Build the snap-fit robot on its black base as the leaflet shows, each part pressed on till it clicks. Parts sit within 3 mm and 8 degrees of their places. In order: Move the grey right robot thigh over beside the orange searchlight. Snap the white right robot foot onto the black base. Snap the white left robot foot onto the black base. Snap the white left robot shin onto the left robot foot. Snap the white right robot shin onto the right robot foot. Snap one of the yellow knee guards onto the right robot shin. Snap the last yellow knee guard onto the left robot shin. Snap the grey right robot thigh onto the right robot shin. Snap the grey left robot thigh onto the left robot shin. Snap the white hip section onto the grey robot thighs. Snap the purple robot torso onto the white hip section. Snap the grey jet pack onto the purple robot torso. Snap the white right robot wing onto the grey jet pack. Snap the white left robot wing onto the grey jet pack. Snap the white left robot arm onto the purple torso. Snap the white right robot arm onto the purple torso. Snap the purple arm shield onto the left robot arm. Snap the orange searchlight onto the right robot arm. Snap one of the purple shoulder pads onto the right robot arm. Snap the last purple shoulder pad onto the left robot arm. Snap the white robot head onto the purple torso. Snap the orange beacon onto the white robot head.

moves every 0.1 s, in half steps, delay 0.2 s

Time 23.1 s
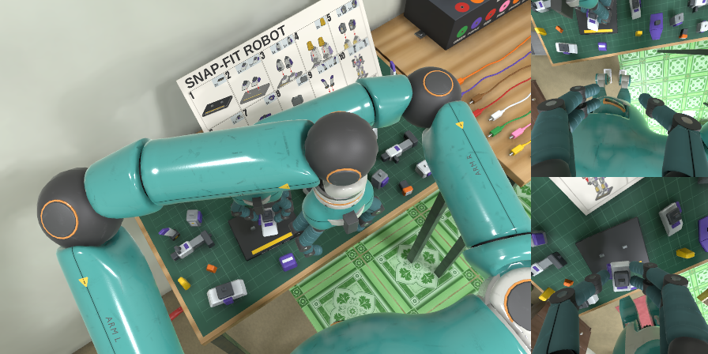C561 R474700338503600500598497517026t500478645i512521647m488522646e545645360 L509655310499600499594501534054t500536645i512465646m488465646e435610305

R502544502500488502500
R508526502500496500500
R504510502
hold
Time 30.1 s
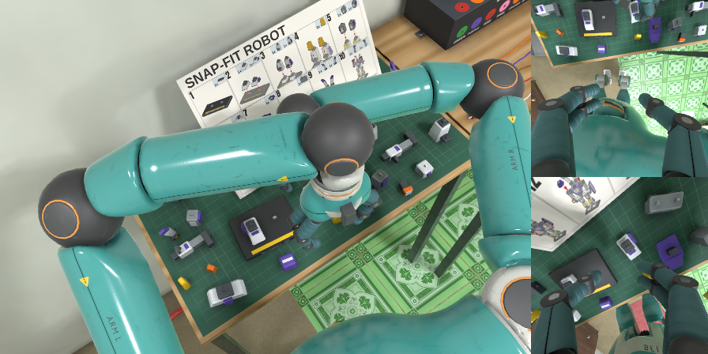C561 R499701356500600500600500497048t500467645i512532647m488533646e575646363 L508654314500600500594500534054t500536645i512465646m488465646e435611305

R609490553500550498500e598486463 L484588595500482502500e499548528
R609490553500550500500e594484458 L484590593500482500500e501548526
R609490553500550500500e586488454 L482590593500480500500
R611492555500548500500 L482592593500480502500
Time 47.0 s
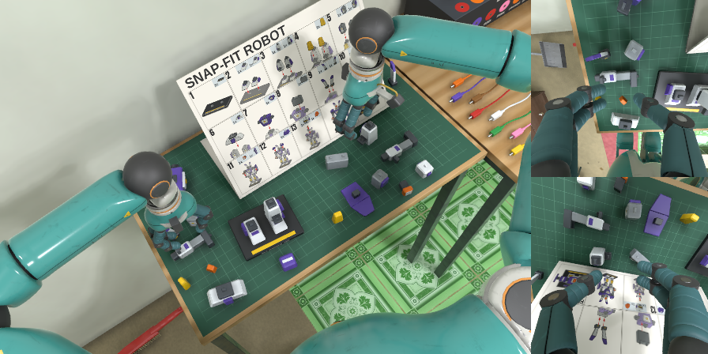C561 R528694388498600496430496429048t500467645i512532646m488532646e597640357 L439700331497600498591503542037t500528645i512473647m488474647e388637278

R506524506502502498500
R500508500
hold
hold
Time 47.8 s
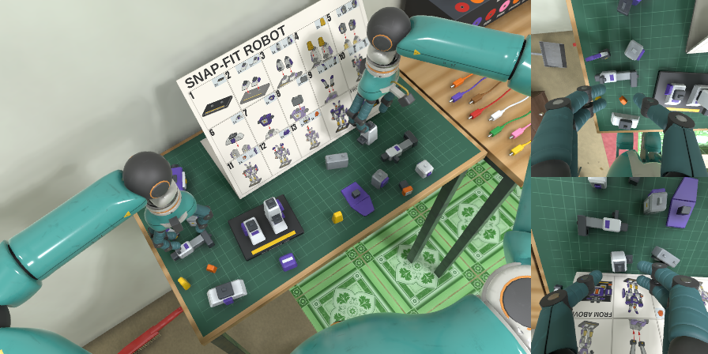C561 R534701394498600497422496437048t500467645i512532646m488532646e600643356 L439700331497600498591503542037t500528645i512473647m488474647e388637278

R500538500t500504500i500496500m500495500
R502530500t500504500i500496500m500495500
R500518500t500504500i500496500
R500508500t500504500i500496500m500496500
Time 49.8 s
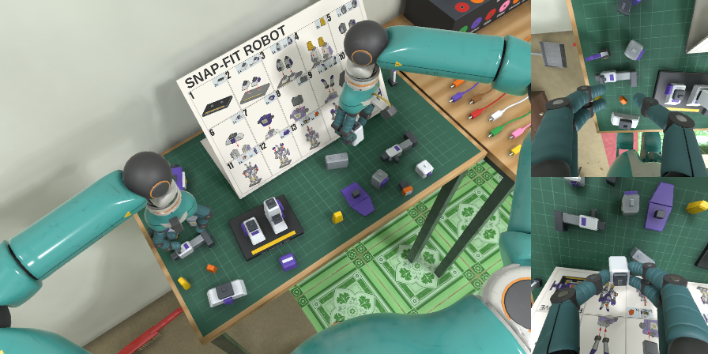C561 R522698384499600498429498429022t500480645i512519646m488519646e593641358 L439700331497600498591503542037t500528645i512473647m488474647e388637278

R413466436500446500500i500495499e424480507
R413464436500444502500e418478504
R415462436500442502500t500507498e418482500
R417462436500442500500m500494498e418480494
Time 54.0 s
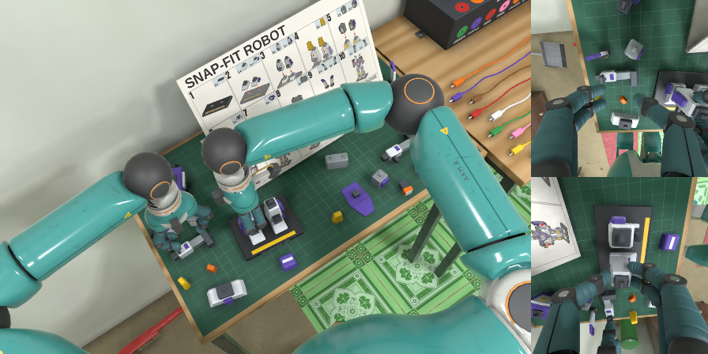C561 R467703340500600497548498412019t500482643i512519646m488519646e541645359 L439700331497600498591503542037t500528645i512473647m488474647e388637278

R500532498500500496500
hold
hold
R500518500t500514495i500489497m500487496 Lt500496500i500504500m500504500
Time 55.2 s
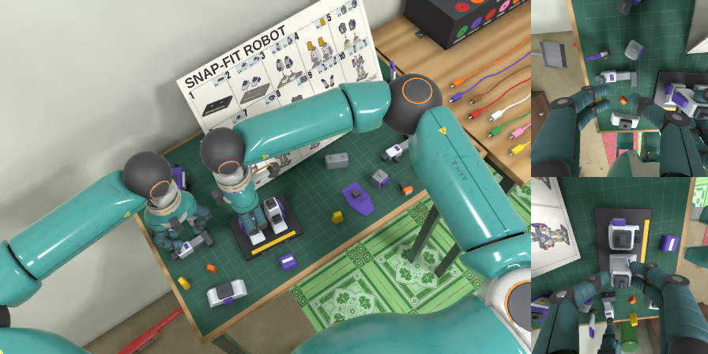C561 R468704341502600497547497412025t500479644i512522646m488522646e540645359 L439700331497600498591503542024t500521645i512479646m488480646e388637278

R511410473t500499500i500501500m500502500
R516398457t500498501i500502500 Lt500501500i500499500
R520396445t500497501 L500496500m500499500
R521394439500500500500t500497501 L500476500500502500500
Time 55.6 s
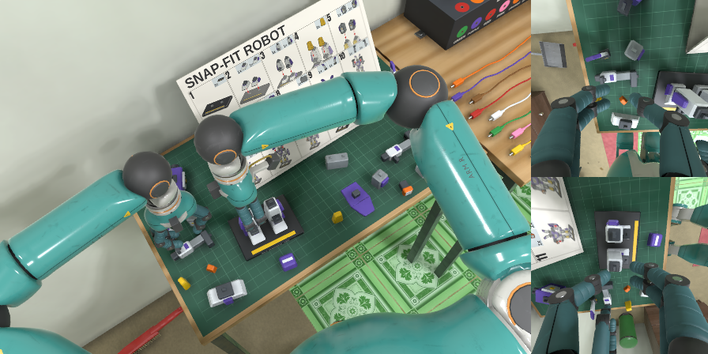C561 R469690338502600497547497412026t500479644i512522646m488522646e541638357 L439700331497600498591503542026t500523646i512479647m488479646e388637278

R523394437 L504452500500508500500
R523396437t500498501e500432466 L528446505500530498500
R523396439 L555454512498552498500
R523396439 L573472515498566498500
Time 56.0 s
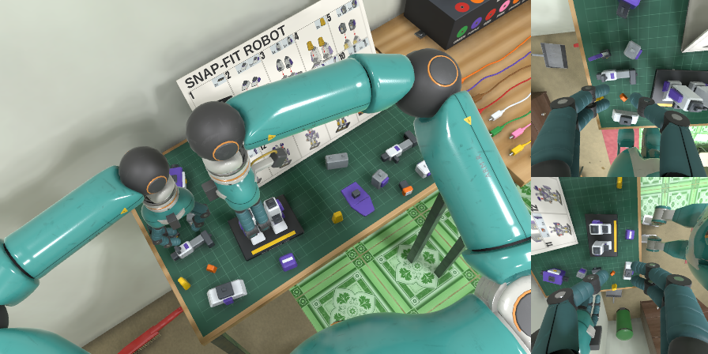C561 R473667325501600498547497412031t500476645i512524646m488524647e541625352 L439695331497600498592503540027t500523645i512478647m488479646e388635278

R523398441 L583488518500574498500e541494560
R520408445 L585496516500576498500e545494560
R518422451 L581498516500576498500
R512440463 L577498516500578498500
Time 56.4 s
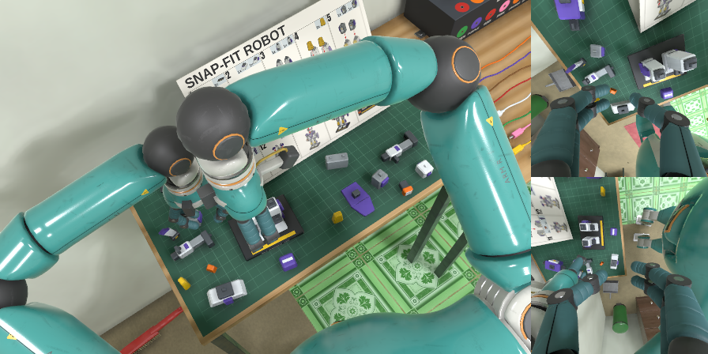C561 R478644312501600498547497412032t500474646i512524646m488524647e541611344 L454688334498600499600502494027t500523645i512478647m488479646e395633289

R509458476 L575500515500578498500
R503478488 L573500515502578498500
L573502515502578498500e548508544
L573502517502578498500e554508544
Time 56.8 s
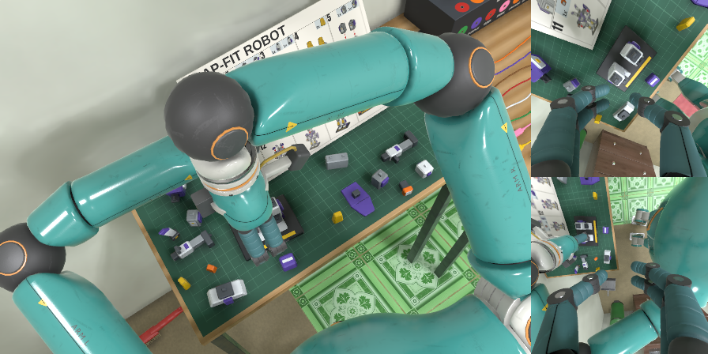C561 R481630304502600498547497412032t500474646i512524646m488524647e541603337 L471687337499600499580500440027t500523645i512478647m488479646e406634301

L573502515502578500500e556510541
L573504515502580500500e558512539
L575506517502578500500e562512537
L577508516502578500500e564510533
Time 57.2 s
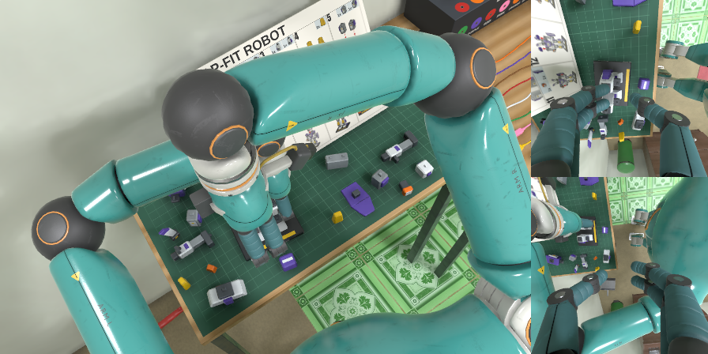C561 R481629303502600497547497412032t500474646i512524646m488524647e541603336 L487688340500600500533500406027t500523645i512478647m488479646e418636311

L577516515502576500500
R502500500 L571530513504576500500
L561546513504572500500
L534564508502564500500
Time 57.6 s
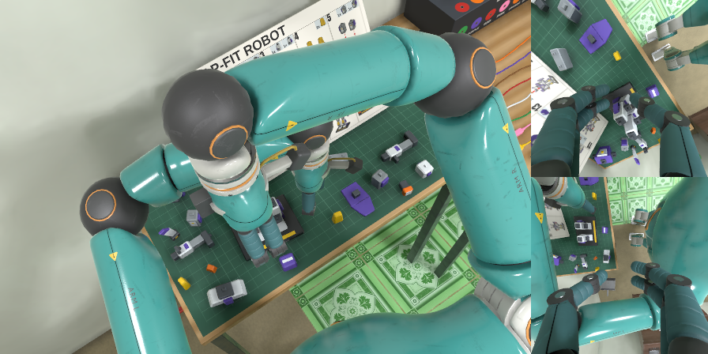C561 R481629303502600497547497412032t500474646i512524646m488524647e541603336 L503690343500600501476501403027t500523645i512478647m488479646e432639318

L512574503502552500500
R498500500 L500564500502530498500
L498548500500512500500
L500526500
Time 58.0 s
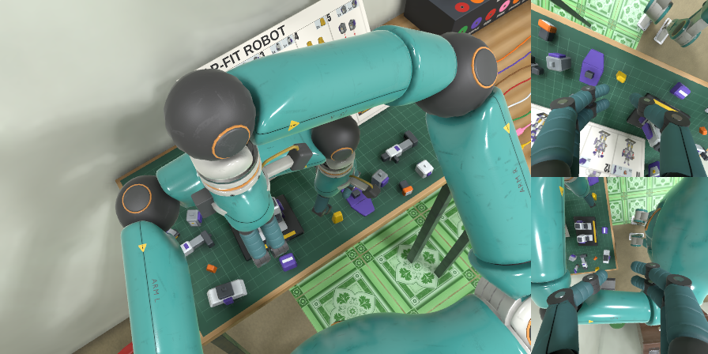C561 R481629303502600497547497412032t500474646i512524646m488524647e541603336 L512702345502600503434503425027t500523645i512478647m488479646e439648322

hold
L500500500
hold
hold
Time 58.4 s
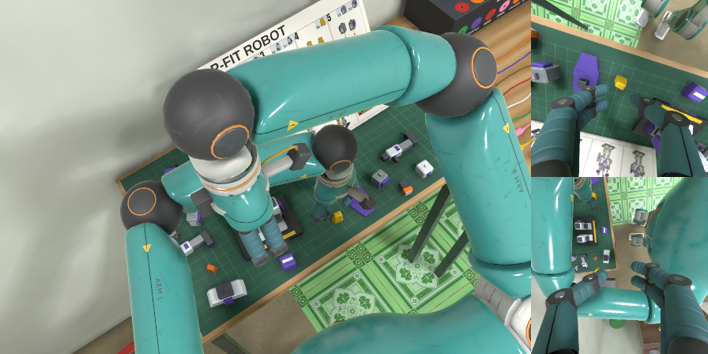C561 R481629303502600497547497412032t500474646i512524646m488524647e541603336 L512709345502600503430503429027t500523645i512478647m488479646e439652323

L502512498502500498500
L504524496502502498500
L502530496500502498500
L500526498
L500520500
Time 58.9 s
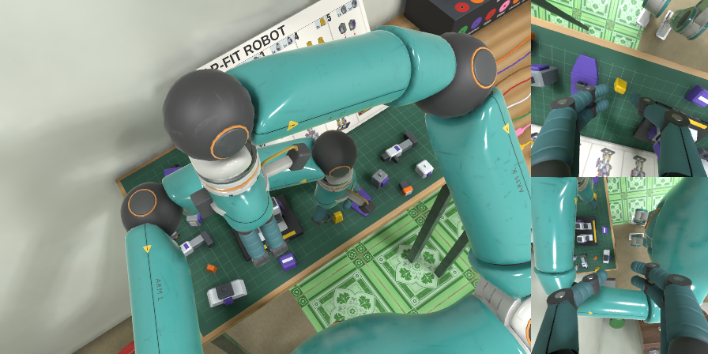C561 R481629303502600497547497412032t500474646i512524646m488524647e541603336 L512712345503600503429504429027t500523645i512478647m488479646e438653323

L500512500
L500506500
hold
hold
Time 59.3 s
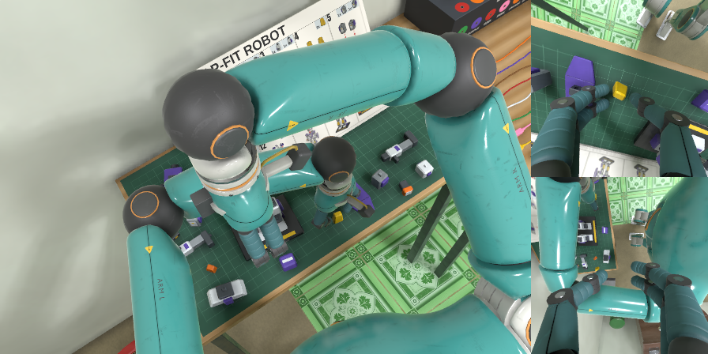C561 R481629303502600497547497412032t500474646i512524646m488524647e541603336 L512716345503600503429504429027t500523645i512478647m488479646e438656323

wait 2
Lt500492500i500509500m500508500
L502500500498500500500t500499500i500502500m500501500
Lt500495499i500504499m500504499
Lt500495500i500506500m500505500
Lt500495500i500505500m500504500
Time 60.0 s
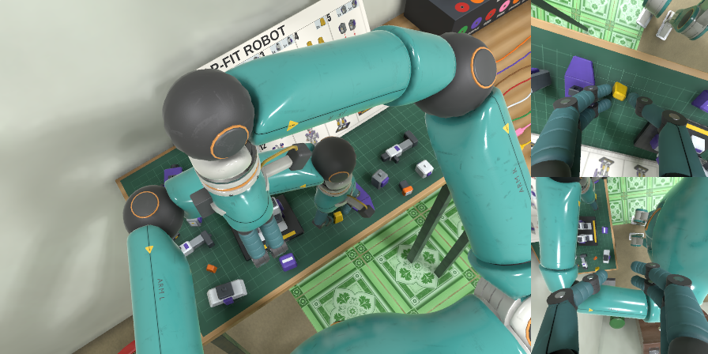C561 R481629303502600497547497412032t500474646i512524646m488524647e541603336 L512716345503600502429504429019t500519645i512483647m488482646e438656323

hold
Lt500501500i500500499m500504500
Lt500497499i500504499m500502500
Lt500493498i500506498m500504499
Lt500489496i500509497m500505497
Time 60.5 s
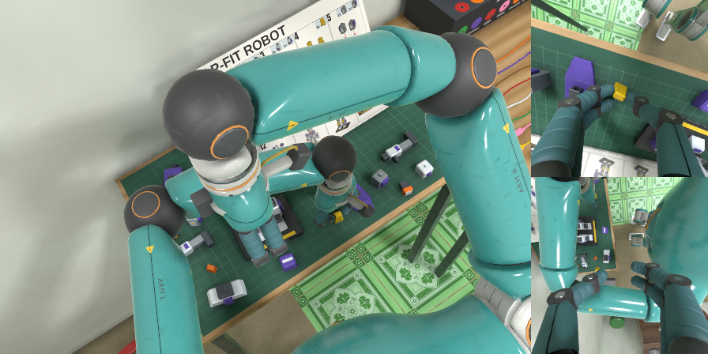C561 R481629303502600497547497412032t500474646i512524646m488524647e541603336 L513716345503600502429504429013t500516646i512485647m488486646e438656323

Lt500491496
Lt500491497i500510497m500504499
L500496500t500492497m500502500
L500474500i500511496
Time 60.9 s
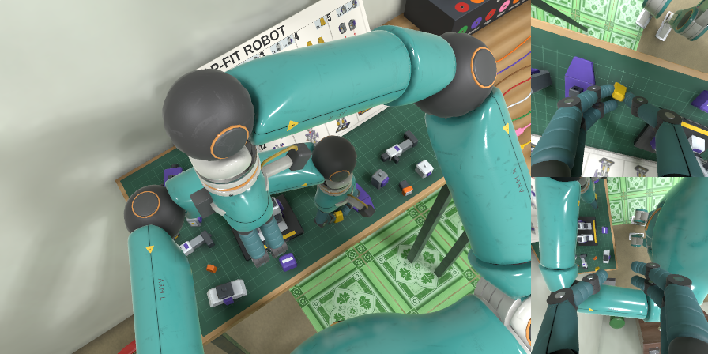C561 R481629303502600497547497412032t500474646i512524646m488524647e541603336 L513716345503600502429504429008t500513645i512485647m488491644e438656323

L500448500500494500500i500512496m500501500
L500432500498468500500e502452496
L498432500498436500500
L496440498496420500500
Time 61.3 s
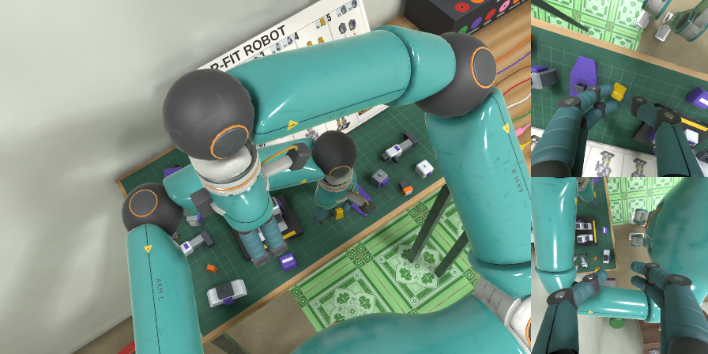C561 R481629303502600497547497412032t500474646i512524646m488524647e541603336 L513710345503600502430504428006t500512645i512485647m488493644e438653323

L490450496496416500500
L480460493496414500500
L469472487498412500500
L465482484498412500500
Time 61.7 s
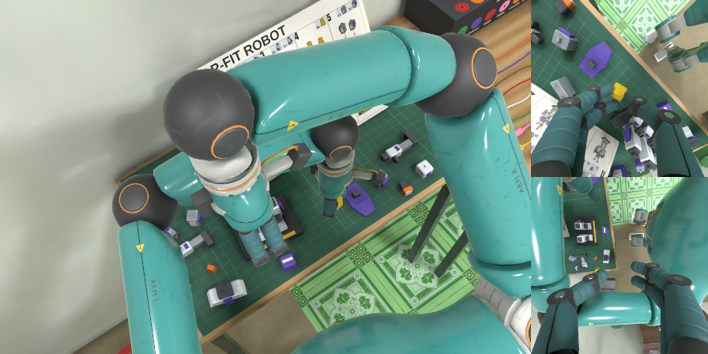C561 R481629303502600497547497412032t500474646i512524646m488524647e541603336 L511697344502600501477502403006t500512645i512485647m488493644e439644321

L463490484496414500500e467478483
L461494484496414500500e467476481
L461494484498412500500
L463496484498412502500
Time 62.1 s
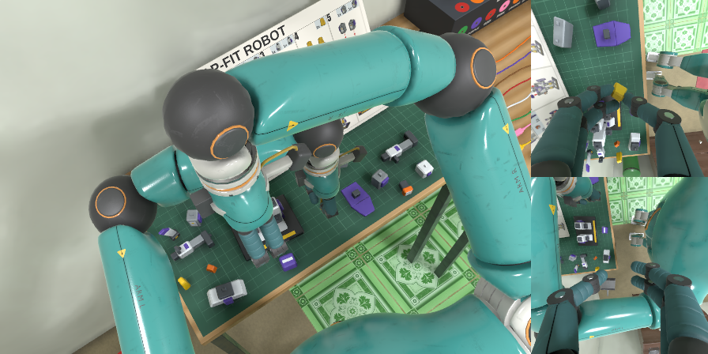C561 R481629303502600497547497412032t500474646i512524646m488524647e541603336 L504693341501600500541500409006t500512645i512485647m488493644e432639318

L463498484498412502500t500494498i500513495
L463500484498414502500
L461500484498414502500e467480475
L459500482498412502500e467480473
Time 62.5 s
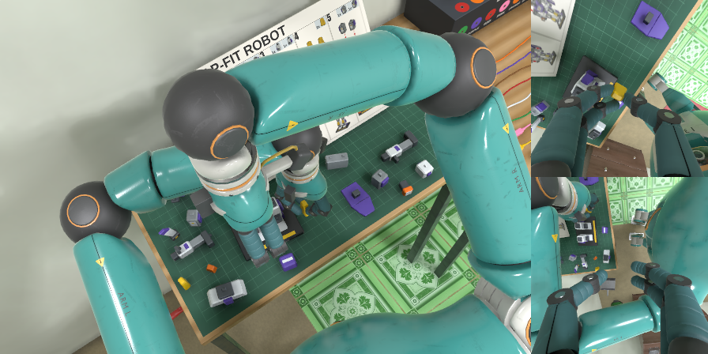C561 R481629303502600497547497412032t500474646i512524646m488524647e541603336 L496692338500600499588500453006t500512645i512485647m488493644e425635314

L459500482500414502500e467480471
L457502482500414502500e465484470
L455502484498414502500e464484468
L449508484498416504500
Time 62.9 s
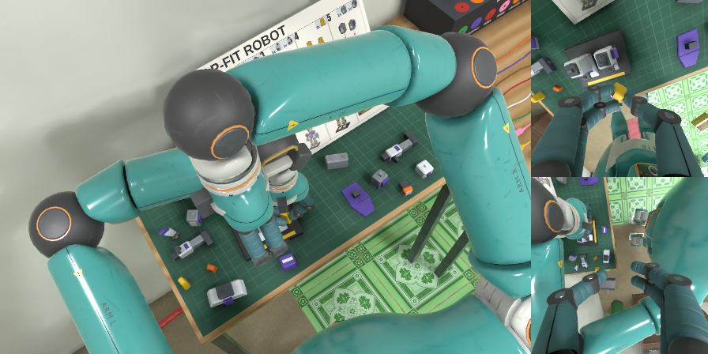C561 R481629303502600497547497412032t500474646i512524646m488524647e541603336 L487692334499600498599501516007t500513645i512485647m488493644e417631308

L449514486500424504500
L460524498500450502500
L474530509500476500500
L488520511
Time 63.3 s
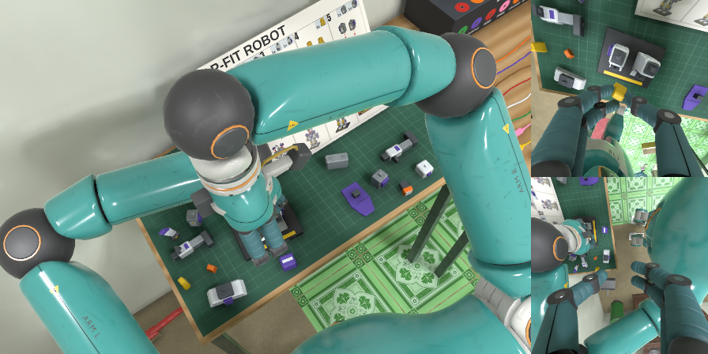C561 R481629303502600497547497412032t500474646i512524646m488524647e541603336 L476694331498600497572503570007t500513645i512485647m488493644e409629301

hold
L502500502
hold
hold
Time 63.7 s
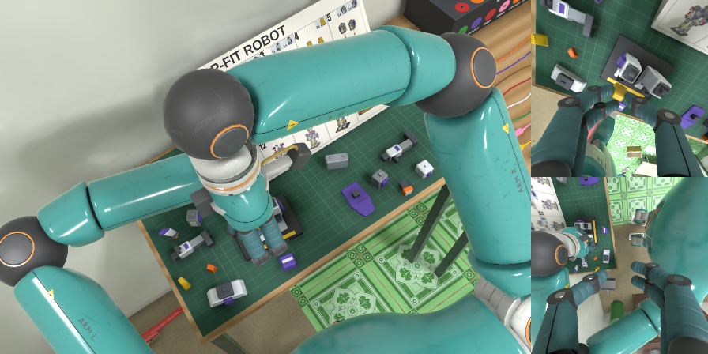C561 R481629303502600497547497412032t500474646i512524646m488524647e541603336 L473698332499600497564503577007t500513645i512485647m488493644e407631300

hold
L498504506496502504500
L497506512492502508500
L497508512492500506500
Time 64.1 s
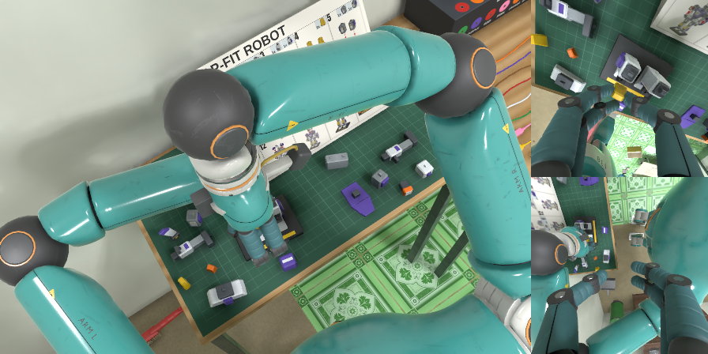C561 R481629303502600497547497412032t500474646i512524646m488524647e541603336 L473698332498600497564504577007t500513645i512485647m488493644e407631301

L496510508494500504500
L498512504
L500512502
L500512500
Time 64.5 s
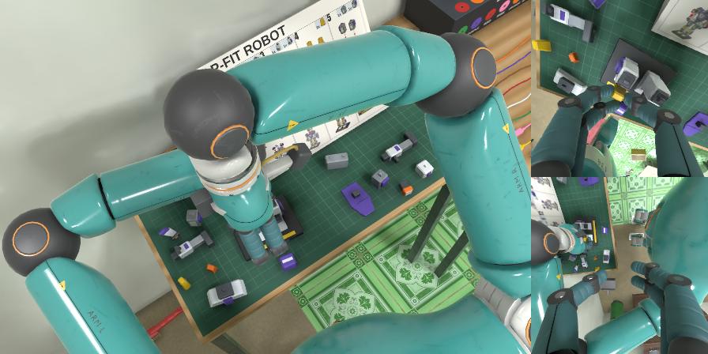C561 R481629303502600497547497412032t500474646i512524646m488524647e541603336 L472700334494599492564510576007t500513645i512485647m488493644e410632304

L500510498
L500506500
hold
hold
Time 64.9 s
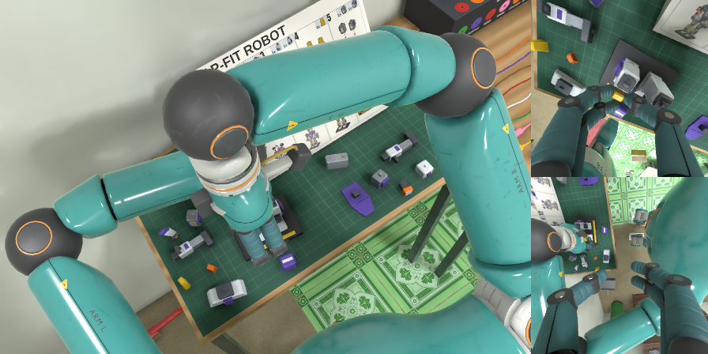C561 R481629303502600497547497412032t500474646i512524646m488524647e541603336 L472702334493599492564510576007t500513645i512485647m488493644e410633304

L500510500t500487494i500517493m500505498
L500514500t500479490i500523490m500511495
L500518500t500479490
L500520500t500481491i500525489
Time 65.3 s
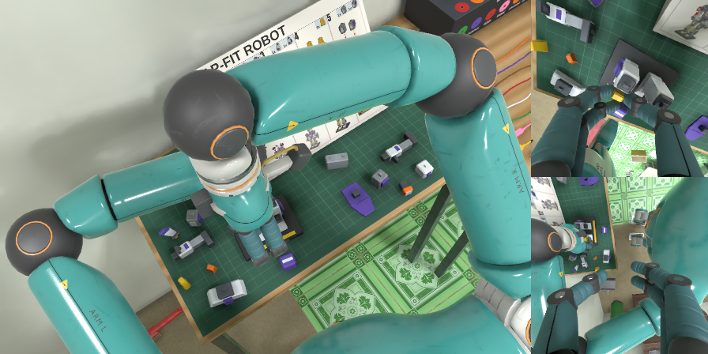C561 R481629303502600497547497412032t500474646i512524646m488524647e541603336 L472702335493599492564510576005t500512644i512485647m488495643e410633304

Li500526488
L500518498t500481490i500524491
hold
hold
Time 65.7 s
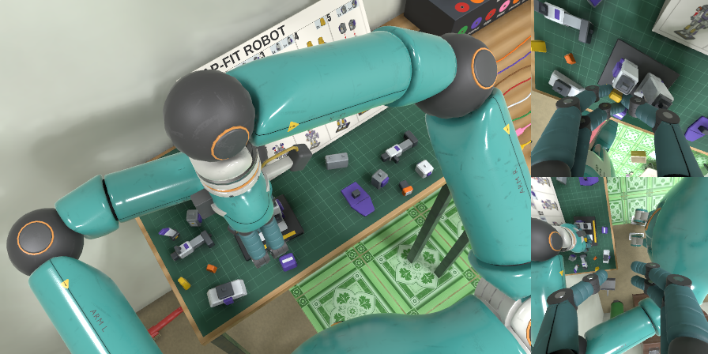C561 R481629303502600497547497412032t500474646i512524646m488524647e541603336 L472703335493600493564510576000t500509643i512483647m488501641e410634304

L500520498
L500522498
L498522496
hold
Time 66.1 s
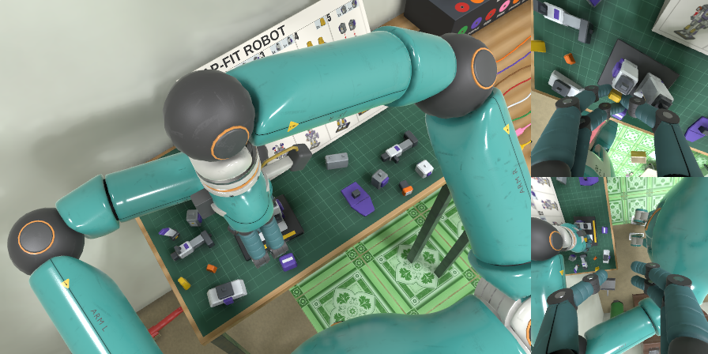C561 R481629303502600497547497412032t500474646i512524646m488524647e541603336 L473703335493600493564510576000t500508643i512482647m488501641e410634305

L498520496496500498500
hold
hold
Rt500503500i500498501m500498500 L500512498t500487494i500519494m500502499
Rt500506498i500497499m500496499 L500504500t500495498i500507499m500501500
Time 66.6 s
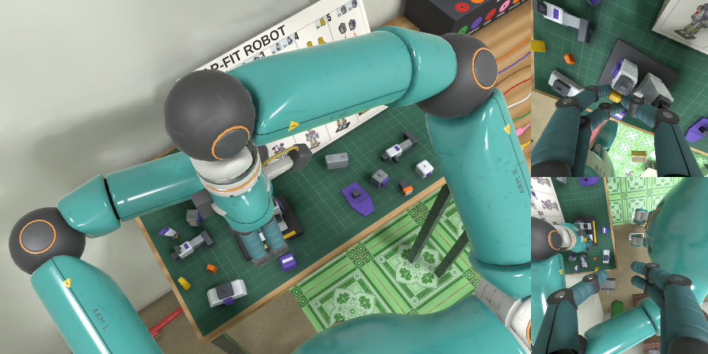C561 R481629303502600497547497412032t500474646i512524646m488524647e541603336 L473703335493599492564511576000t500508643i512482647m488501641e411634305

Rt500502500i500498500m500498500 L500502500t500501500i500499500m500499500e500494498
Rt500507498i500495499m500495499 Lt500502500i500498500m500498500
Rt500499501i500501501m500501501 Lt500503499i500497499m500496500
Ri500500501m500501501 L500500500t500504500i500497500m500495501
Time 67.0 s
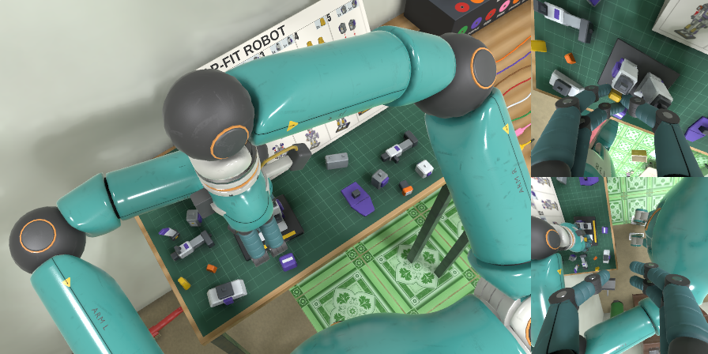C561 R481629303502600497547497412026t500478645i512522646m488521646e541603336 L473703335493599491564511576001t500510643i512481648m488501641e411633305

L498480502t500515501i500490499m500481504
R498500500 L494458502t500515502i500492499m500480504
R488500503500496500500 L476432503502502498500i500496499m500481504
R474506505500490500500 L454412506502504498500t500505501
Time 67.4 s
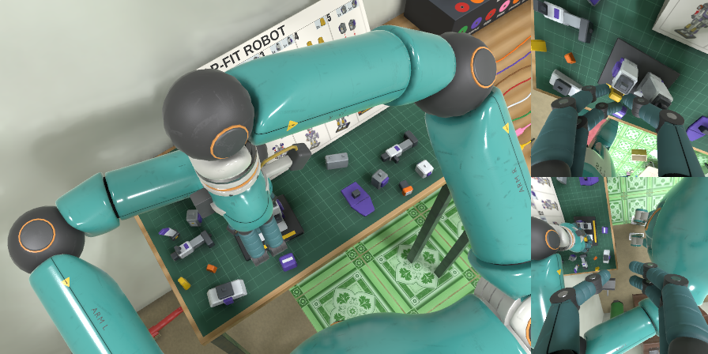C561 R481629303502600497547497412026t500478645i512521647m488522647e541602336 L472702335494599491564511576012t500515643i512477647m488494642e411632304

R458536508500466502500 L438400509502506498500i500502500m500494502
R450564510502442502500 L434398509502508498500m500497501
R450576510502428502500e459548516 L430396509502508498500e476468451
R452574510500422502500e470536511 L428396507504508498500m500499500e482468453
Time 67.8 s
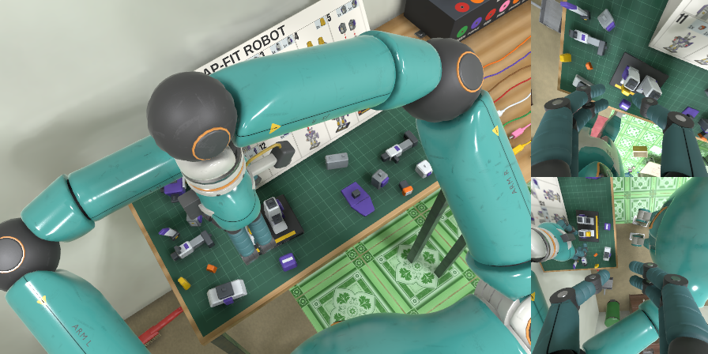C561 R476632304502600498557497418027t500478646i512521647m488522647e536605337 L464684337495600493566509574035t500527645i512473647m488476646e406626297

R456568508500420504500 L430398507504508498500m500499500
R458564508500420504500e472534507 L430400507502506498500
R458564508502418502500e476530503 L436410507502506498500
R460562510502416502500e472536503 L444422507502506498500
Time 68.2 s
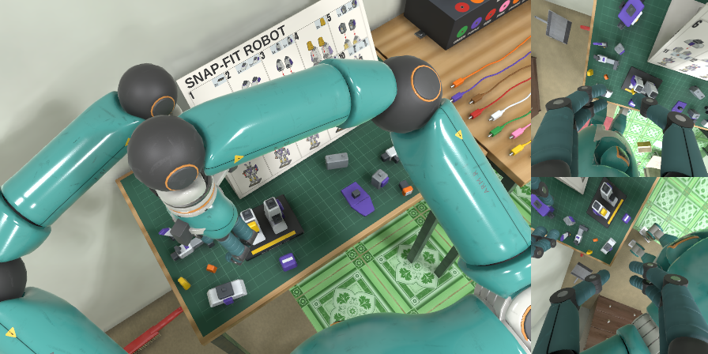C561 R466648306501600499592498461027t500478646i512521647m488522647e529614339 L449661339497600496571505570035t500527645i512474647m488475647e401620287

R462560508502416502500e470544505 L458440504
R462562508502418502500e478530501 L470458503
R462560508502418502500e478526497 L484478503
R464560508502418502500e474536499
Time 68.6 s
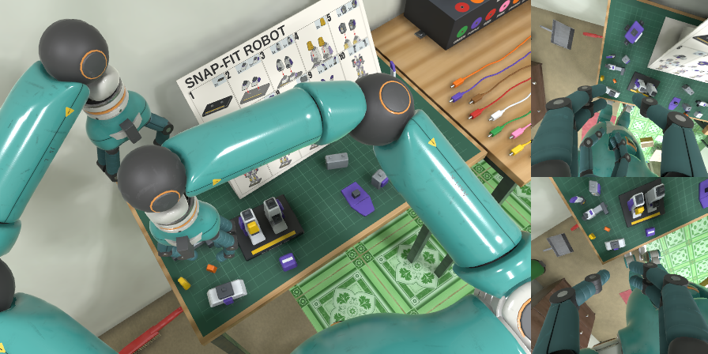C561 R457662308501600500597499523027t500478646i512521647m488522647e522622340 L437644340499600497574503568035t500527645i512474647m488474647e401617284

R462562508502418500500
R460562508502418500500
R460566508502418500500
R460568510502418500500
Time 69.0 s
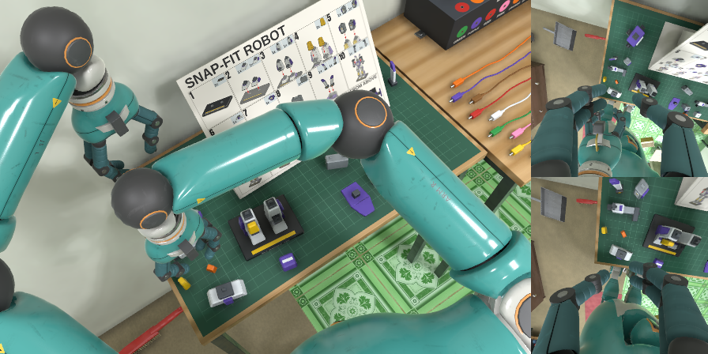C561 R449675310500600501567499575027t500478646i512521647m488522647e516630340 L435641340498600497573503568035t500527645i512474647m488474647e402615284

R460570510502418500500
R458574508502420500500
R460576508502430500500
R464572508502442502500
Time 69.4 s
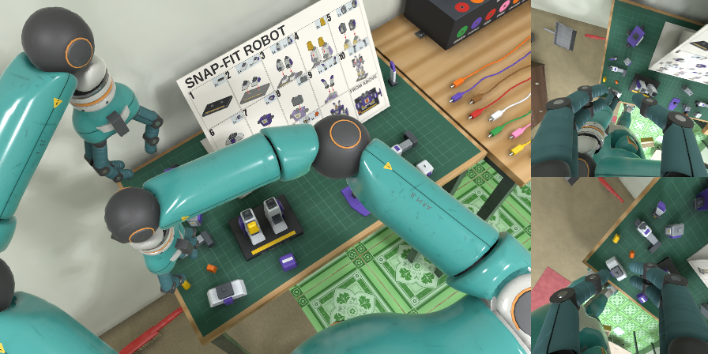C561 R440690312500600502511498599027t500478646i512521647m488522647e510641338 L435641341498600497573504568035t500527645i512474647m488474647e402616284

R478562505502464502500
R490546502502486500500
R496526502
hold
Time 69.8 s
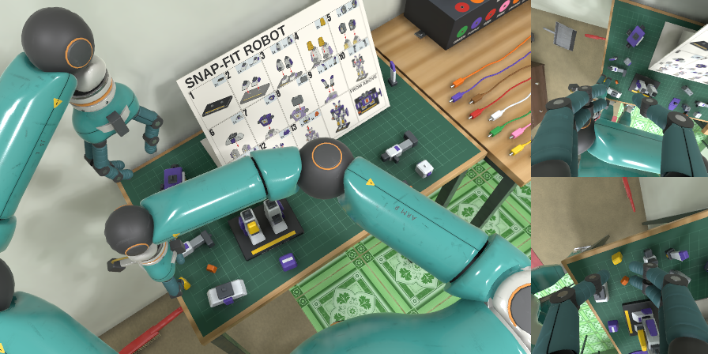C561 R433705313499600503470497595027t500478646i512521647m488522647e505650335 L435641341498600497573504568035t500527645i512474647m488474647e402616284

hold
hold
R500500500
hold
hold
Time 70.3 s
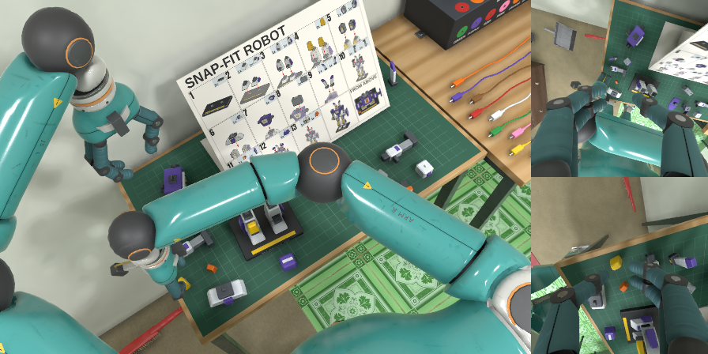C561 R433708313499600504469496595027t500478646i512521647m488522647e505651334 L435641341498600497573503568035t500527645i512474647m488474647e402616284

R504504498500498500500 Lt500507500i500494500m500493500
R508508494
R508516494
R506522496500498500500
R502526500
R500524500
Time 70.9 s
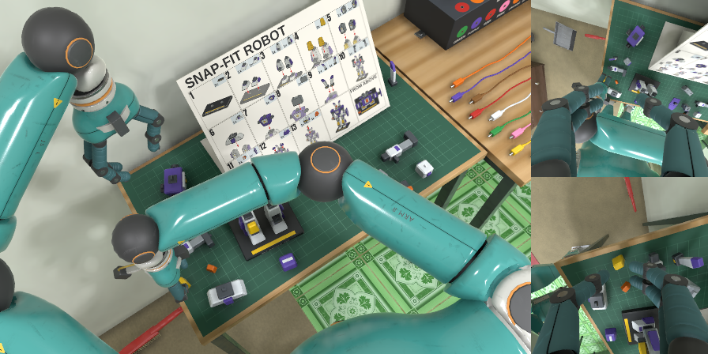C561 R434710312499600504468496595027t500478646i512521647m488522647e505652335 L435641341498600497573503568047t500533645i512469647m488468647e402616284

R500518500
R500510500
R500504500
R500502500
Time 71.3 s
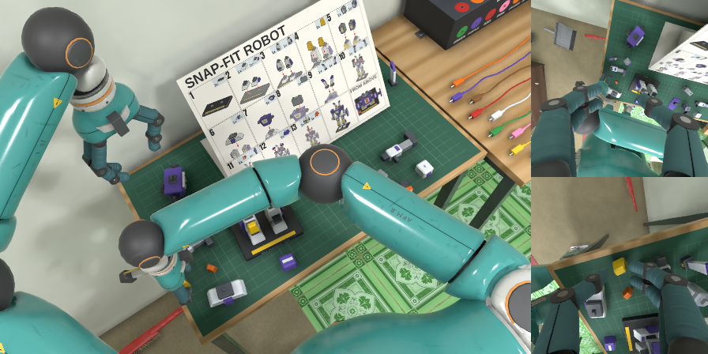C561 R434715312499600504467496594027t500478646i512521647m488522647e506655336 L435641341498600497573503568049t500533645i512468647m488468647e402616284

hold
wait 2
Rt500509500i500491500m500491500
R500500500500502500500t500502499i500498499m500497499
Rt500506498i500495498m500494498
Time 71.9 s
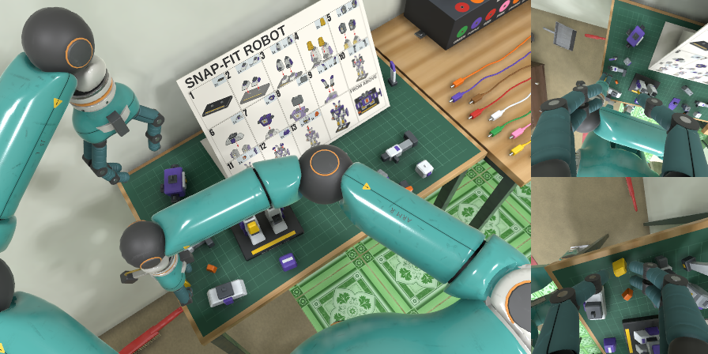C561 R434716312499600504467496594027t500478646i512521647m488522647e506655336 L435641341498600497573503568049t500534645i512468647m488468647e402616284

Rt500505500i500494500m500494500
Rt500504500i500496500m500496500
Rt500503501i500497501m500497501
Rt500501500i500499500
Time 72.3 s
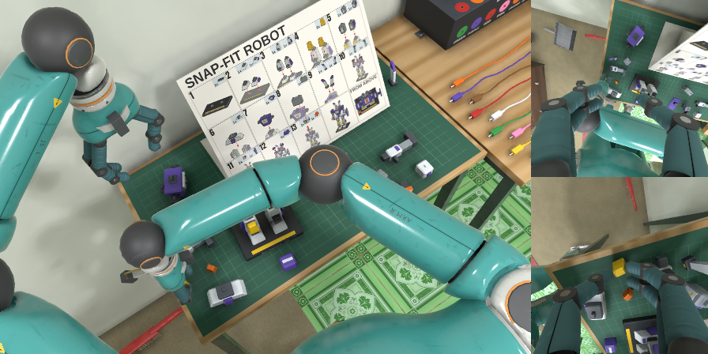C561 R434716312499600504468496595015t500484644i512516646m488516646e506655336 L435641341498600497573503568049t500534645i512468647m488468647e402616284

Rt500504498i500496498m500497498
Rt500508496i500493497m500495497
Rt500508496i500492497m500494497
R500496498t500508497
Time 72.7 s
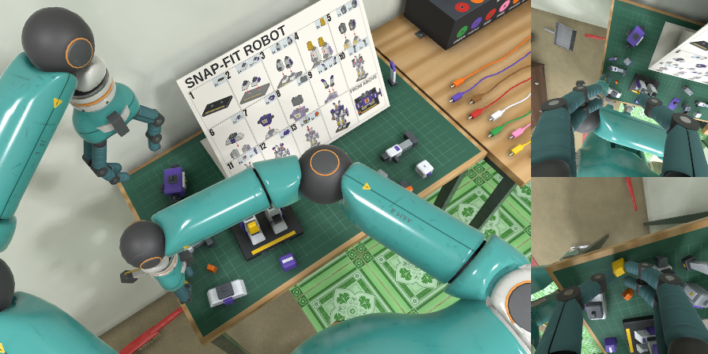C561 R434716312499600504468496595010t500486645i512515647m488512646e506655336 L435641341498600497573503568049t500534645i512468647m488468647e402616284

R504476498t500507498i500491497
R514454497500504500500
R542448494500524500500
R570454489498548500500i500490496m500499500
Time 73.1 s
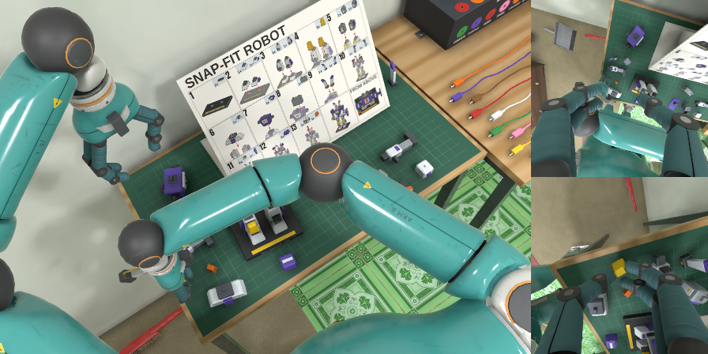C561 R435712312499600504468496595006t500488644i512515647m488507644e506654336 L435641341498600497573503568049t500534645i512468647m488468647e402616284

R585466486498566500500
R586476488498574500500
R580480494498578500500
R574480505498580498500
